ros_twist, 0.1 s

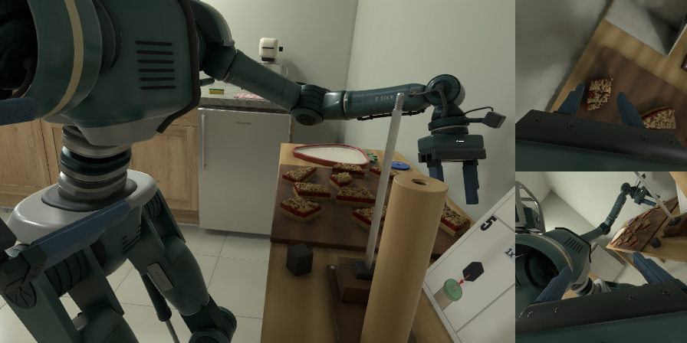R 181 -292 221, 17 98 0, 79 -14 -60, 110. L 621 159 70, 20 -40 -89, -90 -44 0, 60. Base. Camera 397 -499 314, -23 91 -34, 96 26 5

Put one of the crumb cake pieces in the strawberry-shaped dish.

right_twist: {linear: {x: 0.000, y: 0.000, z: 0.000}, angular: {x: 0.00, y: 0.00, z: 0.00}}
right_gripper: {position: 0.110}
left_twist: {linear: {x: -0.004, y: 0.004, z: -0.074}, angular: {x: 0.00, y: 0.00, z: 0.00}}
left_gripper: {position: 0.060}
cmd_vel: {linear: {x: 0.000, y: 0.000}, angular: {z: 0.00}}
